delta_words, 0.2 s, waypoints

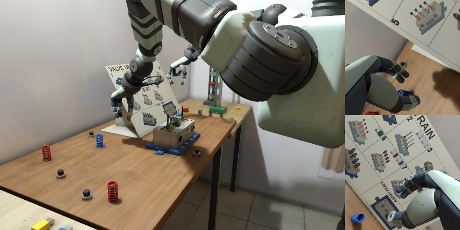R 23 159 1087, -1 100 0, -95 0 30, 34, tips 12 16 104, 20 63 105, 5 63 105, -8 34 55. L -162 241 822, 0 100 0, 80 0 -60, 34, tips 12 -16 105, 20 -63 105, 6 -63 105, -8 -34 55. Base. Camera 350, 1 27 96, 100 -3 0

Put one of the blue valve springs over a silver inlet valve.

R right 0 close 1t500500500i500500500m500500500r500500500 L left 77 down 27 near 23 tipaway 0 close 1t500500500i500500500m500500500r500500500 B500499501
